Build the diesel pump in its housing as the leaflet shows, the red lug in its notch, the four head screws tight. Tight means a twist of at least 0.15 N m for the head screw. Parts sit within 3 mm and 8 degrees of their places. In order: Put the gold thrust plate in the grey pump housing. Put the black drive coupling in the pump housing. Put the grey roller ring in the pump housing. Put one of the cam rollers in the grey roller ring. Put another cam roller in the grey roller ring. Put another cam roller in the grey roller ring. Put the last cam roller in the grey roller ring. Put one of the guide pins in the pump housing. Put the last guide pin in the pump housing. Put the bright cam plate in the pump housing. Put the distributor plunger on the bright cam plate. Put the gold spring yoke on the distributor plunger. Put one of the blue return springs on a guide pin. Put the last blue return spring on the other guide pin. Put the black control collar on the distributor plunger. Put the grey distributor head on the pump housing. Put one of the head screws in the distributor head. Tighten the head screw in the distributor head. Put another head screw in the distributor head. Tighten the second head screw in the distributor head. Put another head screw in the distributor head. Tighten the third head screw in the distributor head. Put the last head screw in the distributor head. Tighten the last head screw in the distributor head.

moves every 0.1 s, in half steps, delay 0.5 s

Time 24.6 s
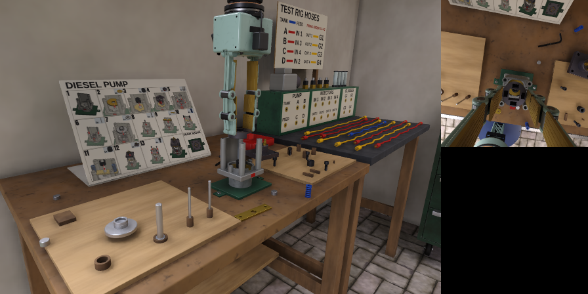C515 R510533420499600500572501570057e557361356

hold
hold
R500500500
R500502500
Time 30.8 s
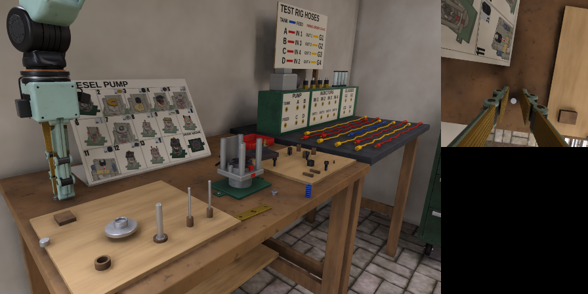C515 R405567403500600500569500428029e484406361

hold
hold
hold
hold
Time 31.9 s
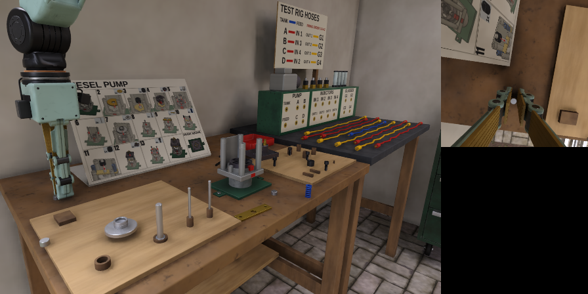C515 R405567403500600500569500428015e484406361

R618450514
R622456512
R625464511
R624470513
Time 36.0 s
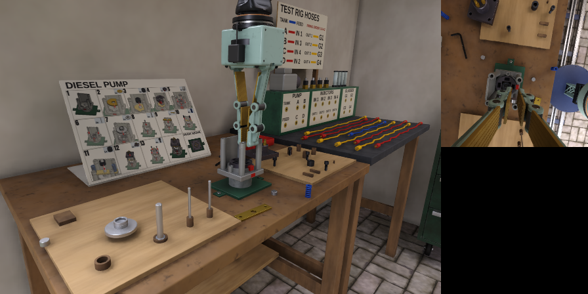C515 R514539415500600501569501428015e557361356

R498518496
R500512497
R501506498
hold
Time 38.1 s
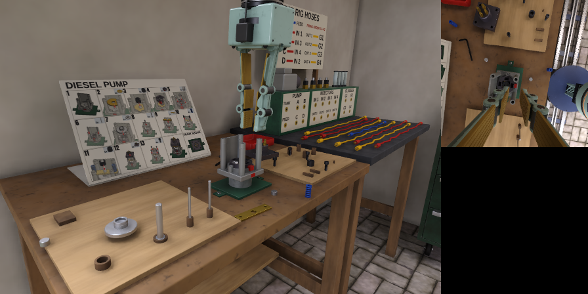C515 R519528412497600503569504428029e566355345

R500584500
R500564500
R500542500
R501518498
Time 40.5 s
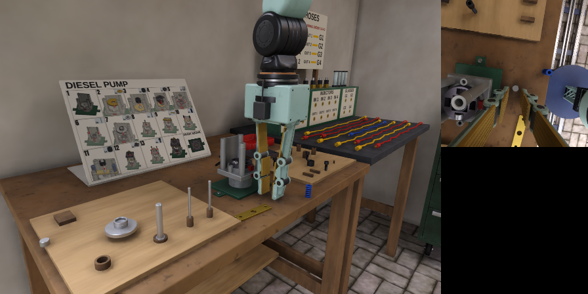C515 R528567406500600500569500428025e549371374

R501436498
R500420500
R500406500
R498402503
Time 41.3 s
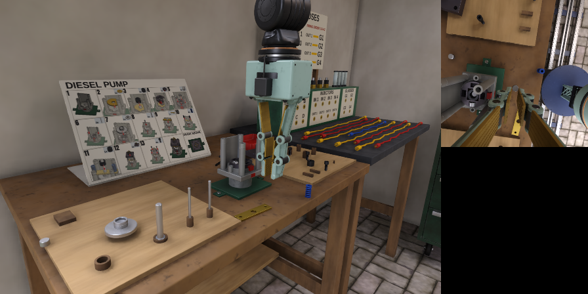C515 R528553405500600501569501428015e556364363

R458514538
R479520519
R493514507
hold
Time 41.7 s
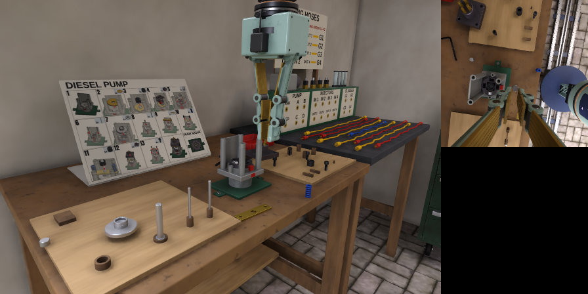C515 R524532409500600501569501428015e566356347

hold
hold
R500504500
R500506500
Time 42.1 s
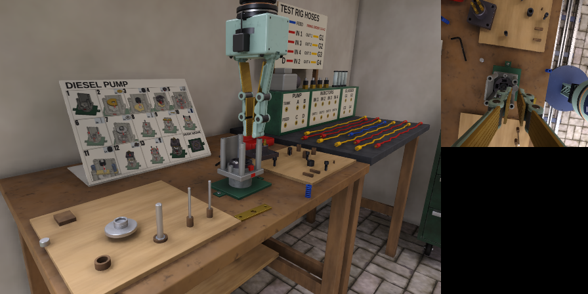C515 R517534415501600500569499428015e561359352

R498510499
R497510498
R497510498
R498510499
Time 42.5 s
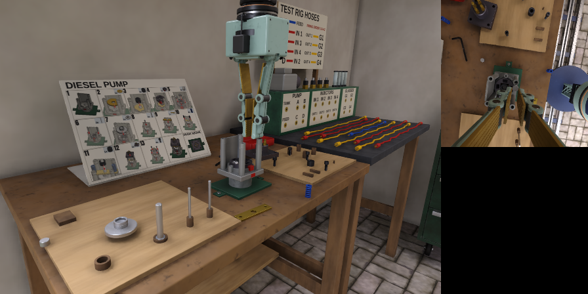C515 R517534415500600500569500428015e560359353

R502510501
R503510502
R505510504
R505508504
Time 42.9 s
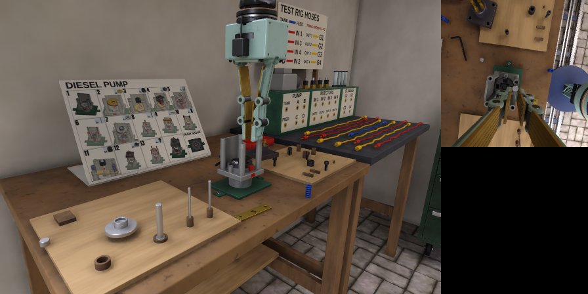C515 R517536415500600500569500428015e560359354

R503504502
hold
hold
R493502507502500501500
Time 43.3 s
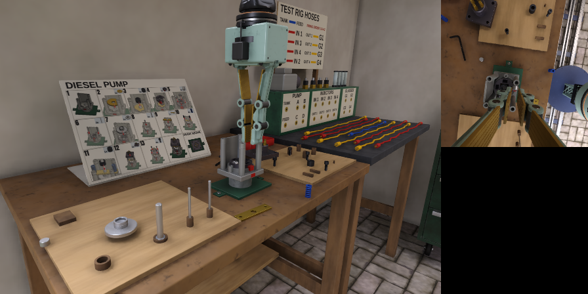C515 R517538415500600500569500428015e559360355

R482504512503500502500
R474510523505500504500
R472518529506500505500
R481534523
R493546507
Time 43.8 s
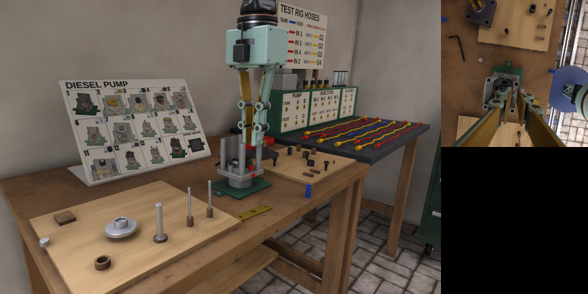C515 R517538416500600500569500428015e559361356

R502542501
R505530504
R503516502
R502512501
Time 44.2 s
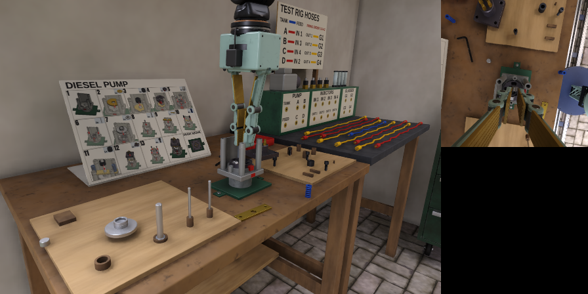C515 R512542421498600503569504428015e556362359

hold
hold
hold
hold
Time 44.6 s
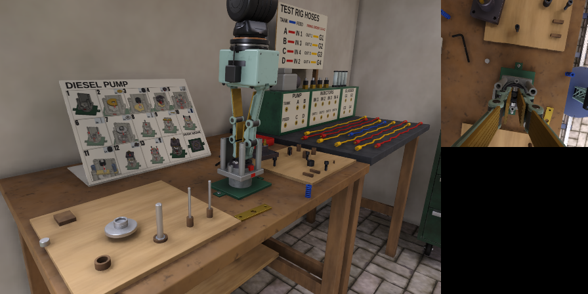C515 R512549422497600504569504428015e552366365

R500502500500500500503
hold
R498492499
R496476495
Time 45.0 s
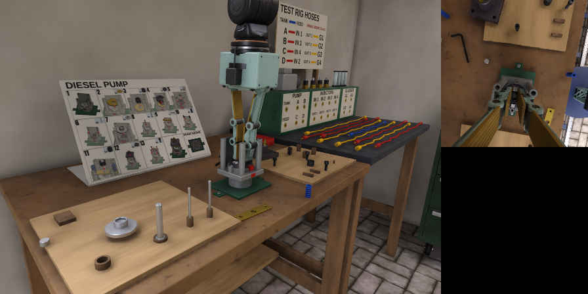C515 R512550422497600504569505428015e551367366

R496450495
R498424499
R487414488500492500511
R461424469498478499500
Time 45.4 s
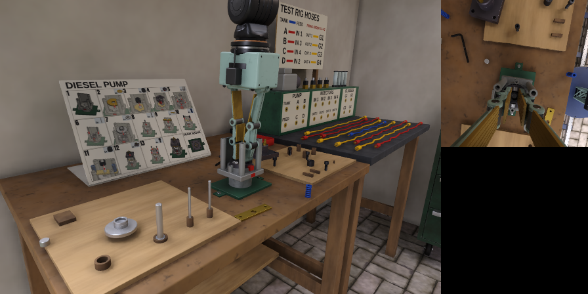C515 R512550422497600504569505428018e551367366

R434450445500462497500
R414478428497450498500
R401496419497444498500
R396508418496442499500
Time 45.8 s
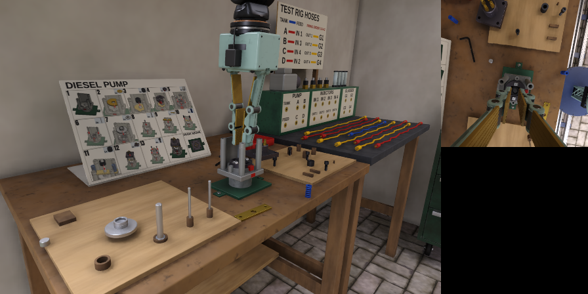C515 R512540421497600504569505428018e556362359

R399514415494442501500
R400518416496442502500
R399522415496442502500
R399526415496444502500
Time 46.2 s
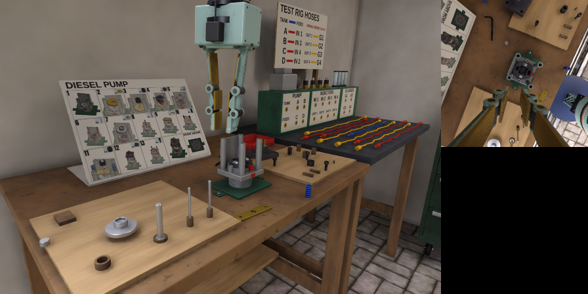C515 R497529408498600504588504452029e556358347

R402530417494444501500
R402532417493444503500
R402534417495444504500
R404538418496444502500
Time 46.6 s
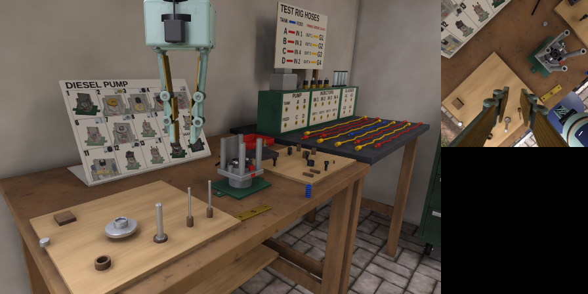C515 R476532391499600503600501492029e544361342

R405544419496446502500
R406552422498450503500
R417556430496462505500
R432558441496480505500
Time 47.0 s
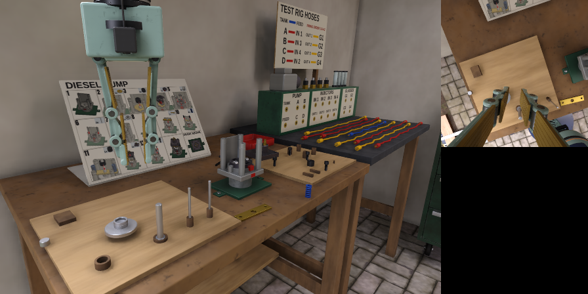C515 R455537374501600501594499533029e528366337

R454552462
R475542477
R489526492
R497512498
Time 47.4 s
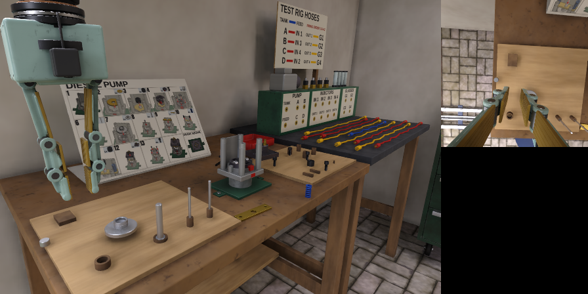C515 R435547357502600502576497565029e511374332

hold
hold
hold
R500512500
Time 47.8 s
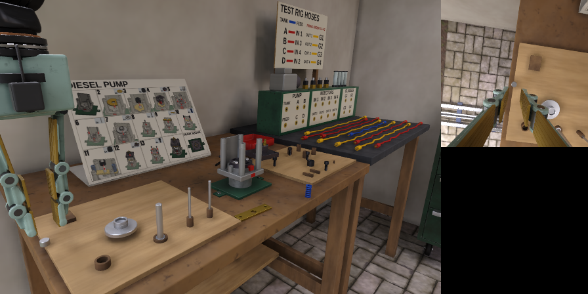C515 R427557350502600501572498569029e499381329

R500524500
R498530499
R500528500
R500522500
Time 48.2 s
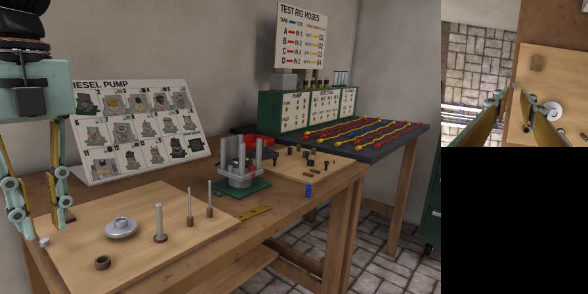C515 R427558350500600500572500569029e499382330

R500516500
hold
hold
R500500500
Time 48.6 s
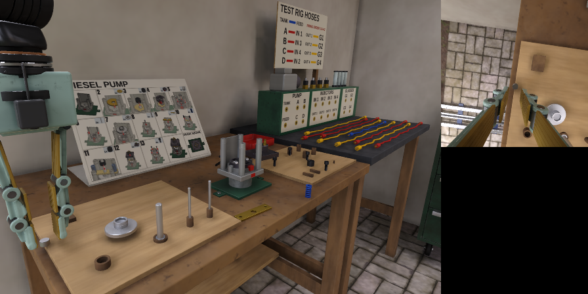C515 R427562350500600500572500569029e496384330

R500500500500500500485
hold
hold
hold
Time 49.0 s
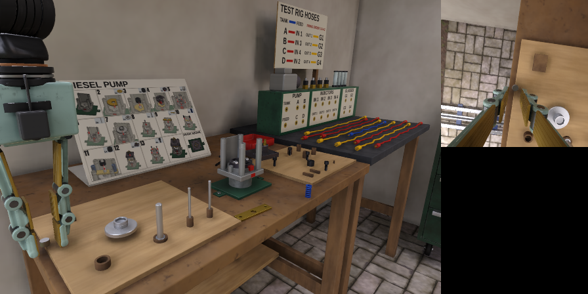C515 R427565350500600500572500569029e494386331

hold
hold
hold
hold
R502482501
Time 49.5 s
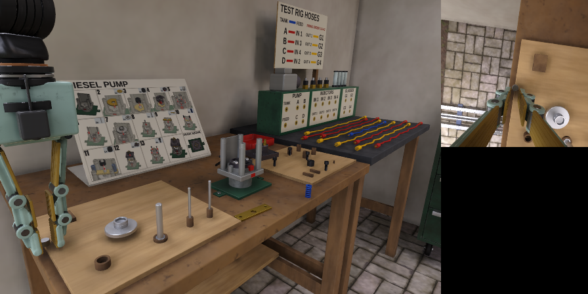C515 R427565350500600500572500569015e494385331

R505462506
R525438523
R550428543
R573428563
R586440572
R592454578
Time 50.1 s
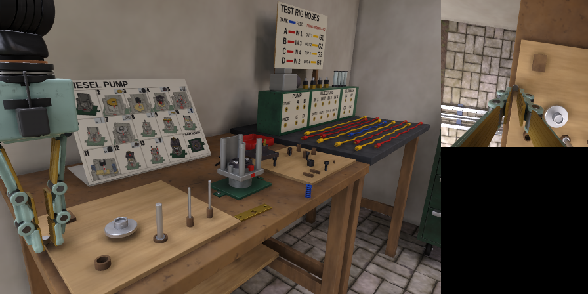C515 R427563350500600500572500569014e495385331

R596458582
R598464583
R598468583
R598474583
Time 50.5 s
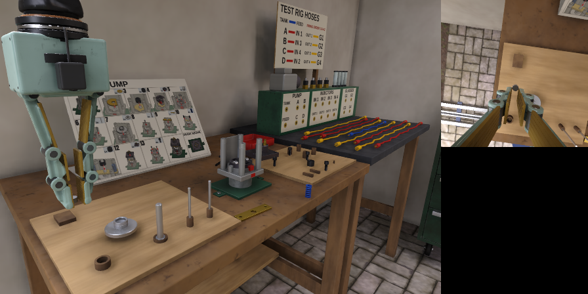C515 R439548360499600500572501569014e509375333

R600476584
R600480584
R600482584
R600484584
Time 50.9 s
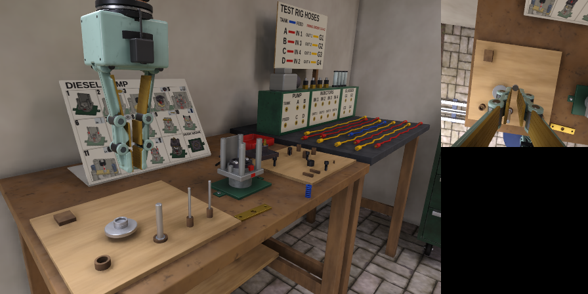C515 R459539377498600499572502569014e526367339

R598488583
R587494575
R573498563
R550506541
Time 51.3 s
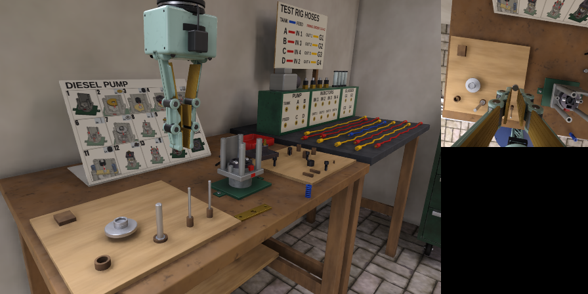C515 R480534395498600499572503569014e541362345

R530512524
R510512510
hold
hold
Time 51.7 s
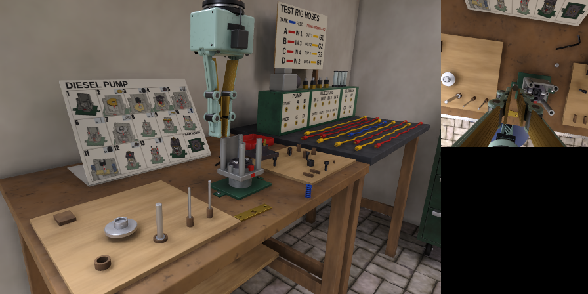C515 R499532411498600498572503569014e552361351

R500500500
hold
R500504500
R500508500
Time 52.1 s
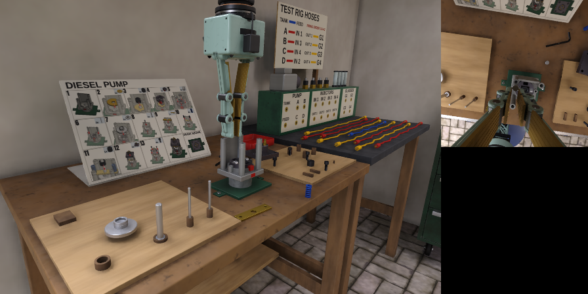C515 R504534416499600499572501569014e554361354

R501510498
R502508497
R502508497
R501510498
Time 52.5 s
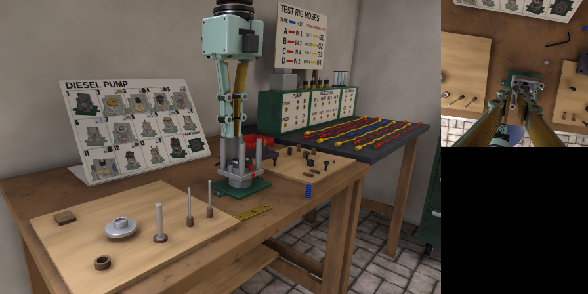C515 R504534416500600500572500569014e554361354

R500512500
R498512503
R495510504
R495508504
